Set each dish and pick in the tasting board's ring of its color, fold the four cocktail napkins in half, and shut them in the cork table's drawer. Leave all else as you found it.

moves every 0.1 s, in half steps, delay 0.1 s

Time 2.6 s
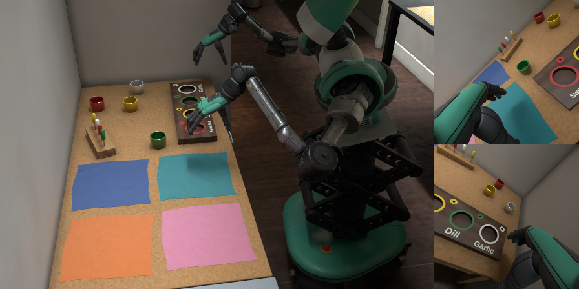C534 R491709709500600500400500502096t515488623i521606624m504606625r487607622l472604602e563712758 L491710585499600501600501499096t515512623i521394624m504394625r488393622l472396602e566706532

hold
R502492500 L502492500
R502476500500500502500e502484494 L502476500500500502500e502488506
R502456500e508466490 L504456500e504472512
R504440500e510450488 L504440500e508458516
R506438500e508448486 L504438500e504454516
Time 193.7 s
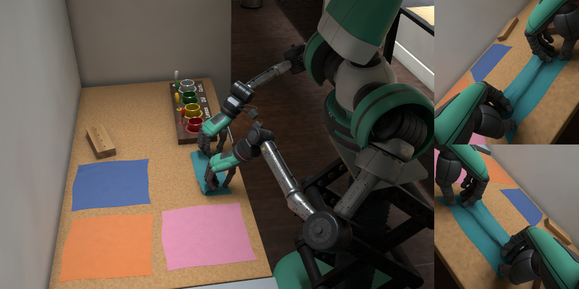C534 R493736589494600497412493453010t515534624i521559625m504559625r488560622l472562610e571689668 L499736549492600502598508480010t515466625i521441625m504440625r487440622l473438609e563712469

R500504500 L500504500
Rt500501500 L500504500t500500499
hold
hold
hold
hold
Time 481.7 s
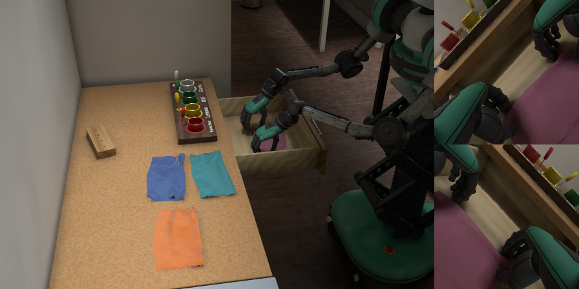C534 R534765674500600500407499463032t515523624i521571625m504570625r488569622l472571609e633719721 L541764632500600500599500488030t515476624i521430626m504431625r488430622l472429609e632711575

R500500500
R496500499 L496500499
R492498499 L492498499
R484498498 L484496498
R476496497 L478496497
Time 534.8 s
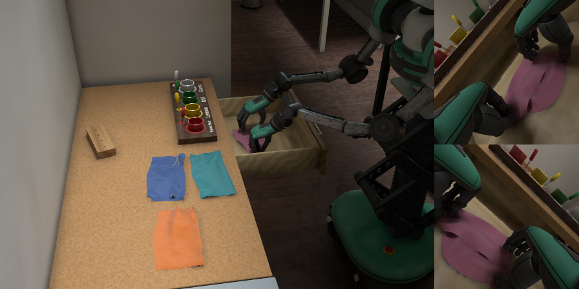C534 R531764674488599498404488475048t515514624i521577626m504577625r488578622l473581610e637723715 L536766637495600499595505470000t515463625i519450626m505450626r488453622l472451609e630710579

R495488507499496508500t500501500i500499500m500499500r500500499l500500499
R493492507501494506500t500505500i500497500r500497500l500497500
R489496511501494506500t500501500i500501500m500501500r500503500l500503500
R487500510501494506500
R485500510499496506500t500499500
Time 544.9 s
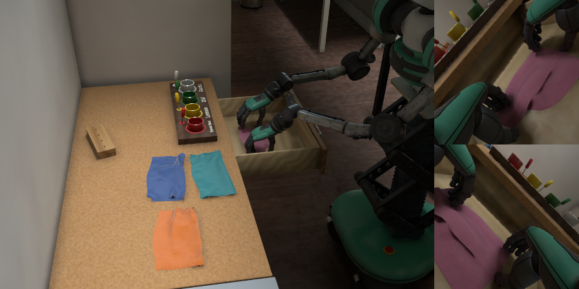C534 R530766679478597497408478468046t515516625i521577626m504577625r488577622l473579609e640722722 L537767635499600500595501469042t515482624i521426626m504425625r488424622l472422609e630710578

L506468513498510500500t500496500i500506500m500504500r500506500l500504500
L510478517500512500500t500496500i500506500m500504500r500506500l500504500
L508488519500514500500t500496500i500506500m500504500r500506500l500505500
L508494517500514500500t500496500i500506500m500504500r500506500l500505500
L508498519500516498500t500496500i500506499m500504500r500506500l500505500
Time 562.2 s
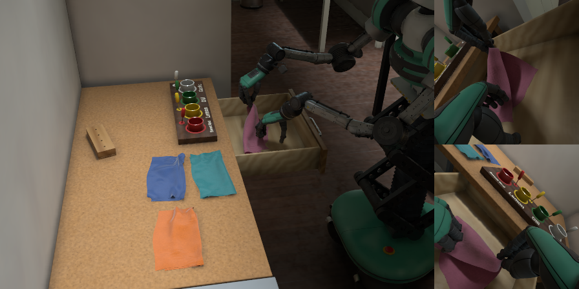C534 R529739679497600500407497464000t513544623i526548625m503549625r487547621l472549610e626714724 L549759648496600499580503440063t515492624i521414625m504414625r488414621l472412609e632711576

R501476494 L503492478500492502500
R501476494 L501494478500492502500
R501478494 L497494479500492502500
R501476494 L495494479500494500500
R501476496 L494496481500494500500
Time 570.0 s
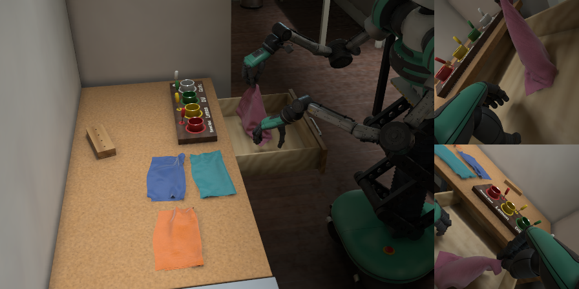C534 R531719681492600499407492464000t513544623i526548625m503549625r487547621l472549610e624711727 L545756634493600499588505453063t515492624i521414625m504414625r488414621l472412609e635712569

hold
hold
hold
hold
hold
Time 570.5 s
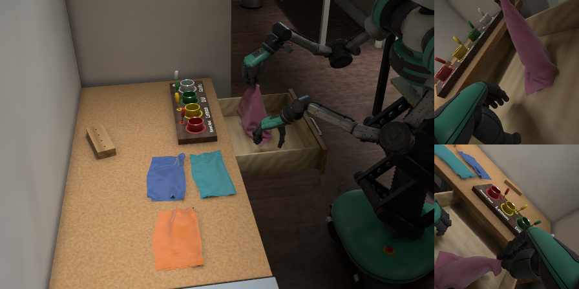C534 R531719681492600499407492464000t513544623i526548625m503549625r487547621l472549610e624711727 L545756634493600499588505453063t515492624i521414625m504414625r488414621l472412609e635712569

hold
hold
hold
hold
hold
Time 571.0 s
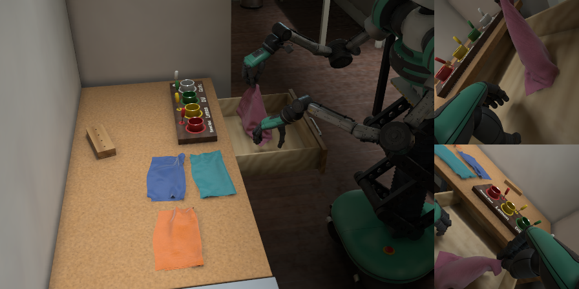C534 R531719681492600499407492464000t513544623i526548625m503549625r487547621l472549610e624711727 L545756634493600499588505453063t515492624i521414625m504414625r488414621l472412609e635712569

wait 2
L500500502500502500500t500497500i500502500m500502500r500502500l500502500
R500500502 L497502506500506498500t500494500i500505500m500505500r500505500l500506500
L494502513500510498500i500505500
R499502504 L492502519500516498500t500495500i500505500m500505500r500505500l500505500
R499504504 L491502523500518500500t500496500i500505500m500505500r500504500l500504500
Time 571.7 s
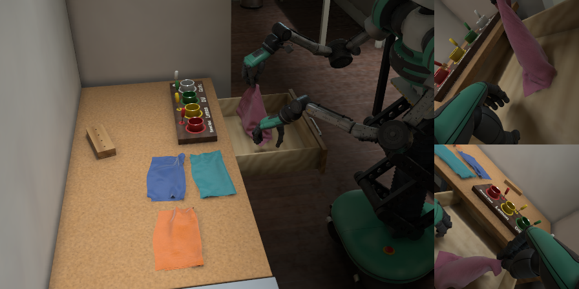C534 R531719681492600499407492464000t513544623i526548625m503549625r487547621l472549610e624711727 L544757636494600499586504449053t515487624i521419625m504419625r488419621l473418609e634711570

R499504506 L491504523500520498500i500502500m500501500
R501502504 L491504523500520498500t500491499i500505499m500502499r500502500
R501502504 L489502523500520498500t500499500i500501500m500501500
R499502504 L491502523500520498500t500493500i500504500m500503500
R499502506 L491502523500520500500t500503501i500499501m500501501
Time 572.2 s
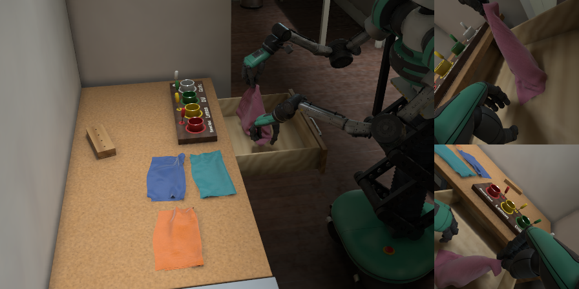C534 R531720682492600499407492464000t513544623i526548625m503549625r487547621l472549610e624711728 L542758642496600499576503435042t515481624i521424625m504423625r488422621l472421609e629708574

R499502506 L491504521500520500500
R499502504 L491504521500520498500
R499502504 L489506523500520498500t500502500
R499502504 L487508526500520498500
R499504506 L486512530500520498500
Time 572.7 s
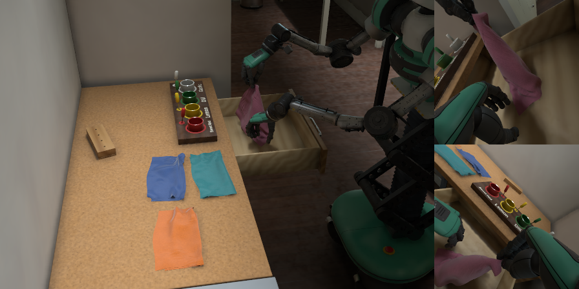C534 R531721683492600499407492464000t513544623i526548625m503549625r487547621l472549610e625711728 L539759648497600500563502423044t515483625i521423626m504423626r488422621l472421609e624705580

R499504506502498502500 L486512532500520498500
L488514531500520498500e476470547
R499502504500500500500 L489512525500518498500e477468541
L489514521500510500500e481470538
R499502504 L492518519e487476537
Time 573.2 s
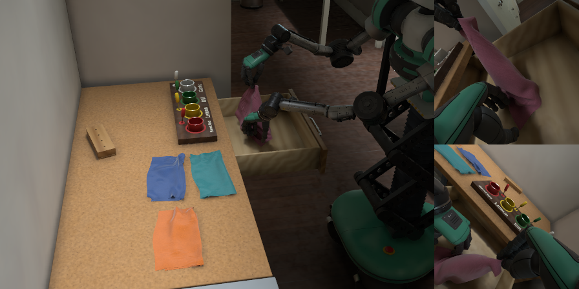C534 R531722685491600499407491464000t513544623i526548625m503549625r487547621l472549610e625711729 L536763655499600500550500413045t515483625i521423626m504423626r488422621l472421609e618698591

L494516515e492480531
L497514508e495488520
hold
hold
hold
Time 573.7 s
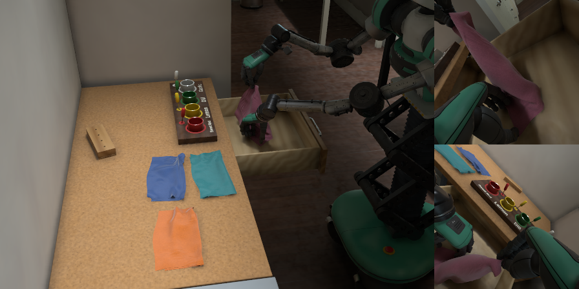C534 R531722685491600499407491464000t513544623i526548625m503549625r487547621l472549610e626711729 L535765657498600500549501413044t515483625i521423626m504424625r488422621l472421609e616694598

hold
hold
Lm499499500
hold
hold
Lm500499500
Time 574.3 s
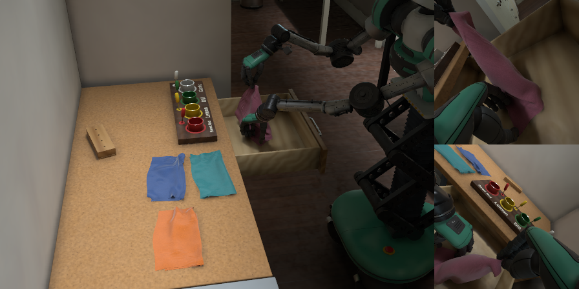C534 R531722685491600499407491464000t513544623i526548625m503549625r487547621l472549610e626711729 L535766657498600500549501413045t515483625i521423626m504423625r488422621l472421609e616694597

Lm501500500
hold
hold
hold
hold
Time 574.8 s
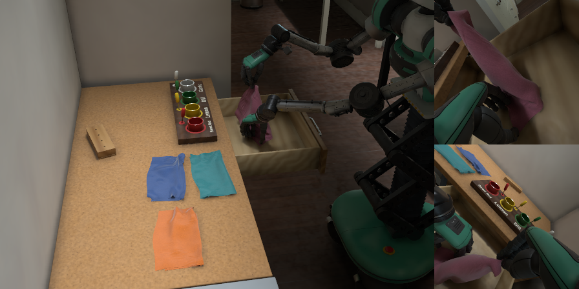C534 R530722685491600499407491464000t513544623i526548625m503549625r487547621l472549610e625711729 L535766657499600500549500413045t515483625i521423626m504423625r488422621l472421609e616694597

hold
hold
L500500500504502502500
L502500500509502505500
L504500501515502508500e508518467
L506500503521504511500
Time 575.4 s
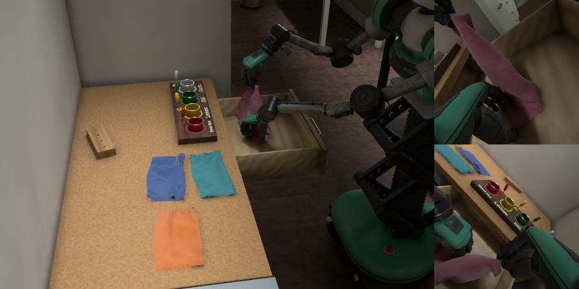C534 R530722685491600499407491464000t513544623i526548625m503549625r487547621l472549610e625711729 L535766658496600504548505413045t515483625i521423626m504423625r488422621l472421609e617695596

L506502503521504511500e511520465
L506502501519504510500
L504500501513502508500
L502500500509502505500
hold
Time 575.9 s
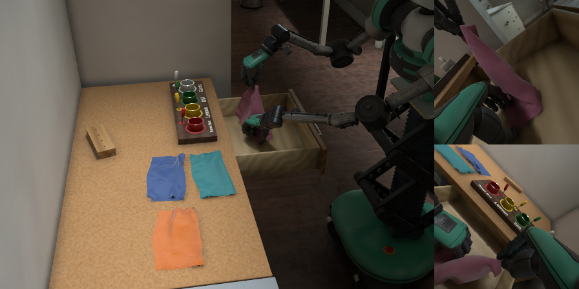C534 R530722685491600499407491464000t513544623i526548625m503549625r487547621l472549610e625712729 L536766659488598518545522413045t515483625i521423626m504423625r488422621l472421609e620700588

hold
hold
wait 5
L500502500
L500504500
hold
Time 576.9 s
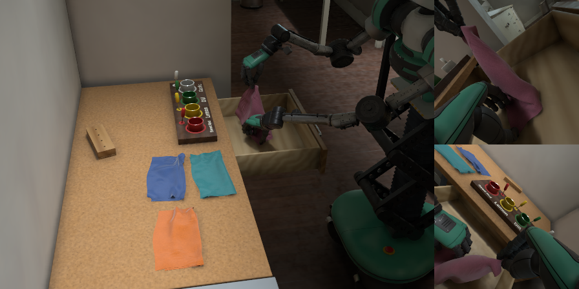C534 R531722685491600499407491464000t513544623i526548625m503549625r487547621l472549610e625712729 L536766659488597519544523413045t515483624i521423626m504423625r488422621l472421609e620701588

hold
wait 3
L502504498
L503504494
L503504490t500501500
L502502484
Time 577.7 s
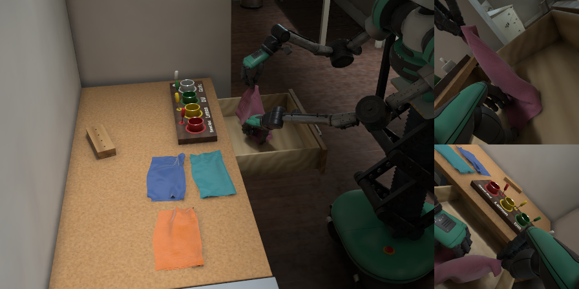C534 R531722685491600499407491464000t513544623i526548625m503549625r487547621l472549610e625712729 L536766658488597519544523413044t515482624i521423626m504423625r488422621l472421609e620701588

L502502482
L503504480t500504500
L503504480
L503504480t499505500
L503504480
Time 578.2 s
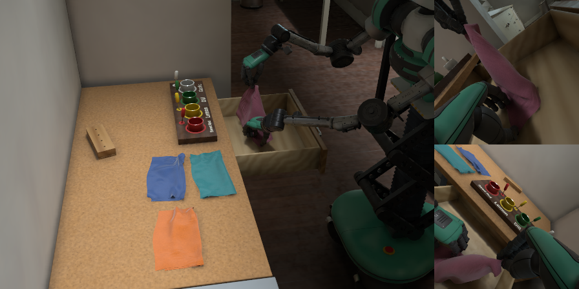C534 R531722685491600499407491464000t513544623i526548625m503549625r487547621l472549610e625712729 L536766655488597519544523413042t516481624i521423626m504423625r488422621l472421609e621702585

L505504480t499505500
L505504480
L503504480t499505501
L502504482t499505501
L502504486t499506501
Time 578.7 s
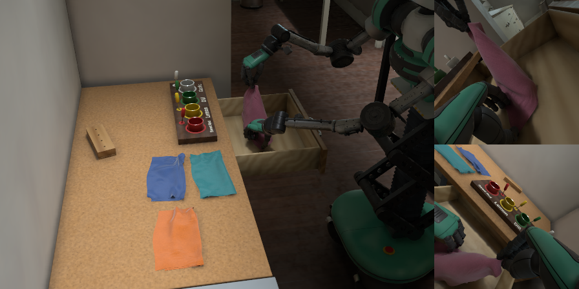C534 R531722685491600499407491464000t513544623i526548625m503549625r487547621l472549610e625712729 L537766650488597520544523413044t515482624i521423626m504423625r488422621l472421609e622703581

L501504490
L501506492
hold
hold
Lt498506501
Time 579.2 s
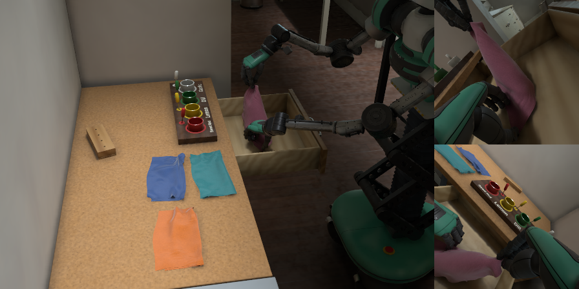C534 R531722685491600499407491464000t513544623i526548625m503549625r487547621l472549610e625712729 L537766649488597520544523413044t515482624i521423626m504423625r488422621l472421609e623703580

hold
hold
Lt498507500
hold
hold
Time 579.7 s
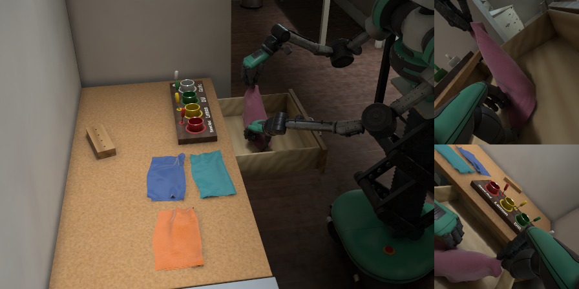C534 R531722685491600499407491464000t513544623i526548625m503549625r487547621l472549610e625712729 L537766649488597520544523413044t515483624i521423626m504423625r488422621l472421609e623703580

hold
R500502498 L501506496498502498500
R500504498 L501508496494502497500
R501510496 L502510500489504495500
R501512496 L502510500485506494500
R501516494 L502512502483508492500
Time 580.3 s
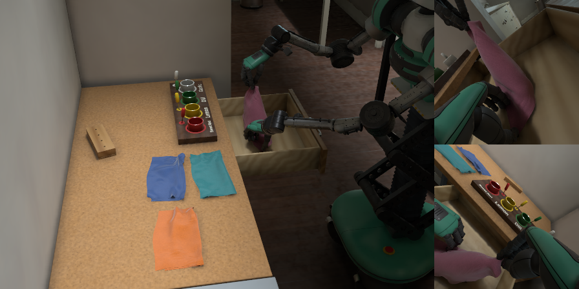C534 R531724684491600499407491464000t513544623i526548625m503549625r487547621l472549610e626712729 L537767649491598515543517412045t514483624i521423626m504423625r488422621l472421609e621701581

R499516494 L500512502481508492500
R499514494 L500512502483506492500
R499510496 L502512500487506494500t500506500
R501508496 L502510498491504495500
hold
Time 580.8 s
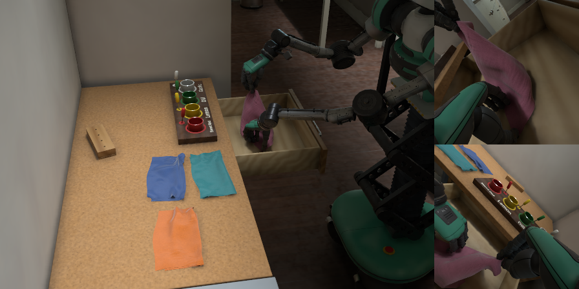C534 R531727683491600499407491464000t513544623i526548625m503549625r487547621l472549610e627713728 L538768649498600501538502408046t514485624i521423626m504424625r488422621l472421609e617695590

L501506496496500498500
Lt501501500i500502499r500502500l500501500
Lt501494500i500504499m500501500r500507500l500506500
Lt502486499i500507499m500503500
Lt502480497i500509499m500504499
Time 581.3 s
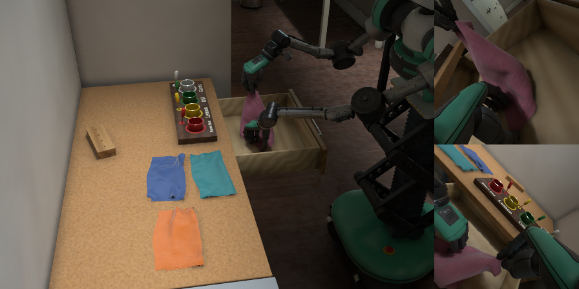C534 R531727683491600499407491464000t513544623i526548625m503549625r487547621l472549610e627713728 L538768649499600500538501408045t515485624i521425625m504424625r488426622l472424609e616695591

Li500508499m500504499r500503500l500503500
L502506498t500493499m500504500r500504500l500504500
Lt499502501i500502500r500504500l500505500
Lt499506502i500500501r500504500l500504500
Lm500501501r500503500l500504500
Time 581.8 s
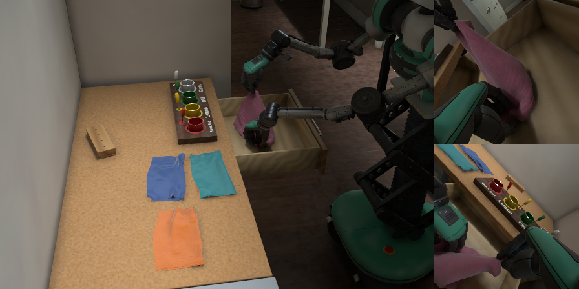C534 R531727683491600499407491464000t513544623i526548625m503549625r487547621l472549610e627713728 L538768649499600500538501408023t516470623i521433624m504430624r488433621l472431609e616695591

L500508498t500504501r500503500
Lt500503501m500501501l500502500
Lr500502500
L502508496l500501500
L502508496500500500500i500500501m500501501l500501500
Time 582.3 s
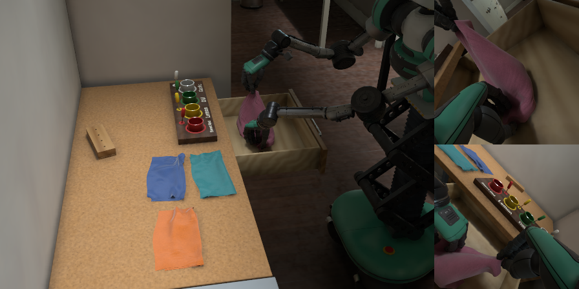C534 R531727683491600499407491464000t513544623i526548625m503549625r487547621l472549610e627713728 L537768649499600500538500408026t516473624i521433625m504431625r488437621l472434609e616695591

Lr500501500
Ll500501500
Li500501500m500502500r500502500l500502500
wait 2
Lt500501500
hold
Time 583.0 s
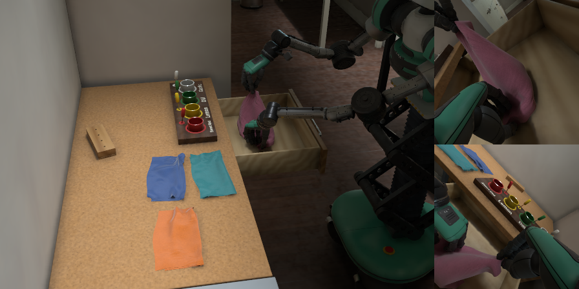C534 R531727683491600499407491464000t513544623i526548625m503549625r487547621l472549610e627713728 L537768649498600500538501408025t515474624i521435625m504433625r488439621l472437609e616695591

hold
Lt500498500i500502500m500501500
Lt500491499i500505499m500503500
Lt501484496i500508498m500505499
Lt501482494i500510497m500506498r500501500l500502500
L500508498t501486496i500508498m500505499r500503500l500503500
L500506500i500506499
L500506500m500502500l501502500
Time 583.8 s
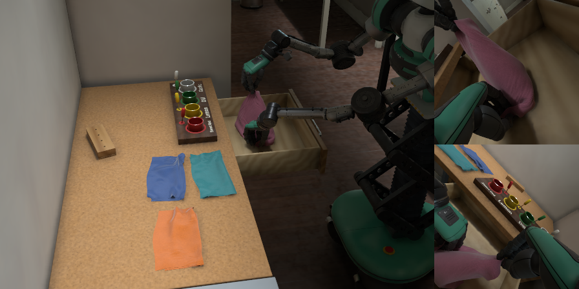C534 R531727683491600499407491464000t513544623i526548625m503549625r487547621l472549610e627713728 L537768649498600500538501408001t516458620i521443623m505440623r488441621l472439609e616695591

Lt501493498i500506499m500503500r500503500l501502500
L500508500l500503500
Lt501492497i499507498m500504500r500503500
L502508502t500491497m500504499l500502500
Li499507498r500502500l500502500
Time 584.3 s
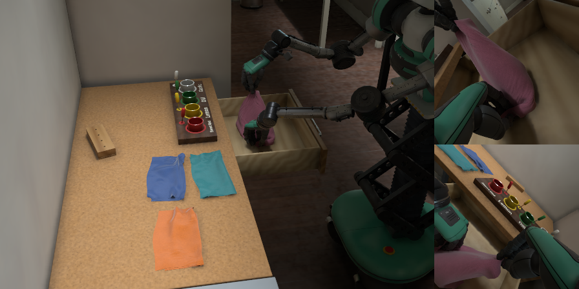C534 R531727683491600499407491464000t513544623i526548625m503549625r487547621l472549610e627713728 L537768650498600500538501408000t516458621i521444624m504442624r488445621l472443609e616695592

L500508502t501490497m500504499
Li500508497r500502500
Lt501489496l500501500
L502508500i500509497m500504499l500501500
L502506502
hold
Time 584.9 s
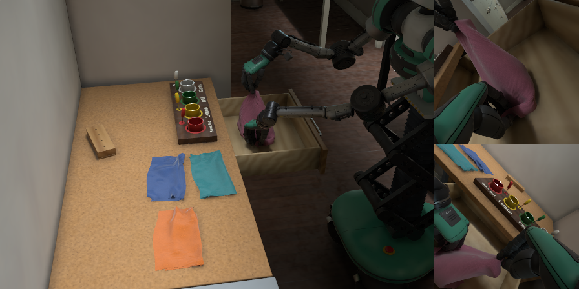C534 R531727683491600499407491464000t513544623i526548625m503549625r487547621l472549610e627713728 L537768650498600500538501408000t516458621i521444625m504443624r488447621l472445609e616694593

L500508502t501488496r500501500l501501500
L500508502i499510497m500504499
hold
Lr500501500l500501500
L502508500t501486495i499511496m500504498r500502500l500502500
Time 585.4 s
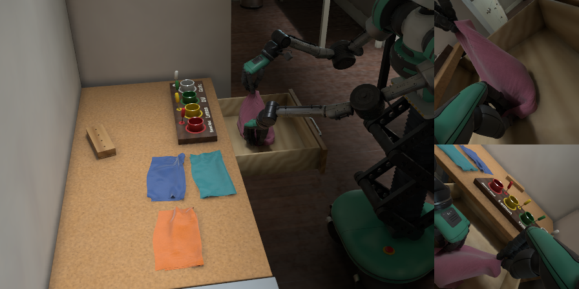C534 R531727683491600499407491464000t513544623i526548625m503549625r487547621l472549610e627713728 L537768651498600500538501408000t517459622i521445625m504445625r488448621l473446609e616694594

hold
hold
L502506498m501505499
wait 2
Lm500505498l500501500
hold
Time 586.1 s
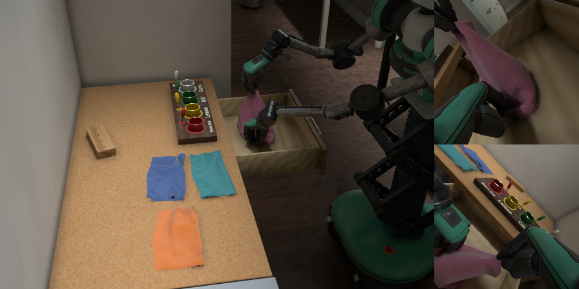C534 R531727683491600499407491464000t513544623i526548625m503549625r487547621l472549610e627713728 L537768651498600500538501408000t516458622i521444626m504445625r488450621l473448609e616694594

hold
R500500500 L500504498
R502500500500500502500 L502498498
R504498502 L502486496498498502500
R507494505499500504500 L507472495498496502500t501486494i499512495r500501500
R509492505 L509464491500494502500e501498446
R511492505499500504500 L509462489500494502500
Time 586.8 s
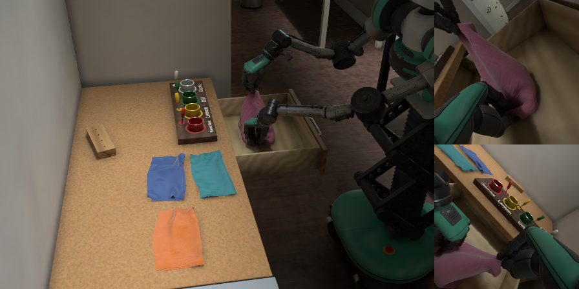C534 R531727683490599499407490464000t513544623i526548625m503549625r487547621l472549610e628713729 L537765650498600499539500408000t516458622i521444626m504447625r488450621l473449609e616695589

R511492505 L509464489499492504500
R511494505499500504500 L509468491499490504500
R511494505 L511470489501488506500
R511492505 L512468487501488506500
R512494504500498502500 L512466485499488506500
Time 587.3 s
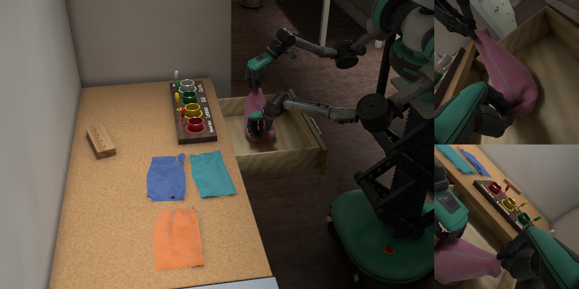C534 R534725685487599498408487464000t513544623i526548625m503549625r487547621l472549610e631714731 L539757648494600499546502411000t516458622i521444626m504447625r488451621l473449609e617694576

R510494503499498504500 L512462485499488504500
R508496503499498504500 L514462486499488504500
R508496503501498504500 L514462486501490504500
R510496503501498504500 L516462486501490506500
R510496503499498504500 L516462486499490506500
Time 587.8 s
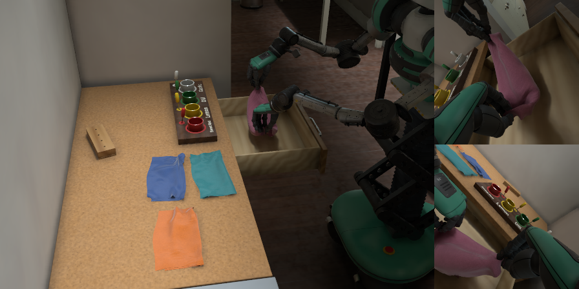C534 R536724686484599498409484462000t513544623i526548625m503549625r487547621l472549610e634714733 L543748644490599499555505417000t516458622i521444626m504447625r488451621l473449609e620693566

R510496503499498504500 L520464486499490504500
R510496503499498504500 L520466486499492504500
R509494505499498504500 L524468487499492506500
R512494504499498504500 L524468487499492506500
R512494504499498504500 L526468487501494506500
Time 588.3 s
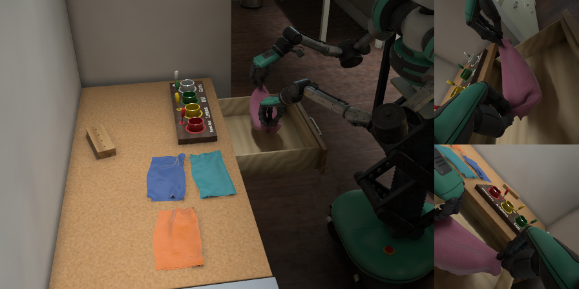C534 R539723687480598498410481461000t513544623i526548625m503549625r487547621l472549610e637715735 L548738641484599497562508422000t516458622i521444625m504447625r488451621l473449609e624692556

R512496504499498504500 L528468487501494506500
R512496504499498504500 L528470487499494506500
R512494504499498504500 L528470489499494506500
R512494504499498504500 L528470489499494506500
R512494504501498504500 L530470490501494506500
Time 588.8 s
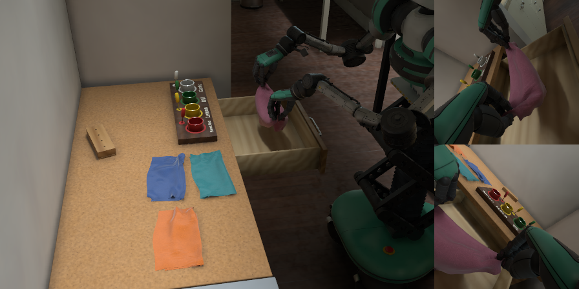C534 R541722687477597497411478459000t513544623i526548625m503549625r487547621l472549610e640715737 L554731638479598497565512425000t516458622i521444625m504447625r488451621l473449609e627691551

R511496505501498504500 L528470487501494506500
R511494505499498504500 L528470487499496504500e511488477
R512496504 L524474489499496504500
R508496503500498502500 L519478492499496504500
R506498503 L515484496
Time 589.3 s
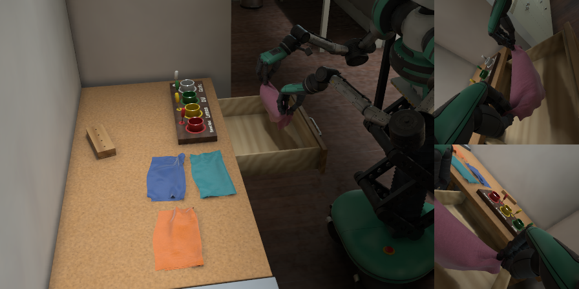C534 R544720688474596497413475458000t513544623i526548625m503549625r487547621l472549610e644715739 L560723635474597496568515428000t516458622i521444625m504447625r488451621l473449609e631690545

R504498502500500502500 L509488495500498502500
L504494497
hold
hold
hold
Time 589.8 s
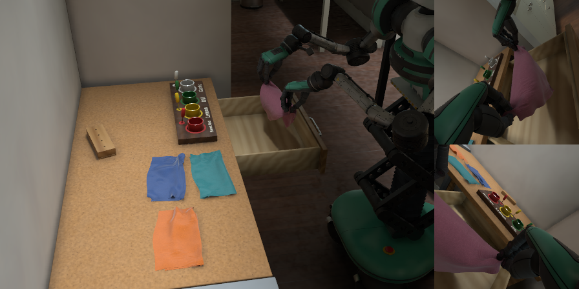C534 R545720689473596496413474458000t513544623i526548625m503549625r487547621l472549610e645715740 L562721634473596496569517429000t516458622i521444625m504447625r488451621l473449609e632689544

hold
hold
hold
hold
hold
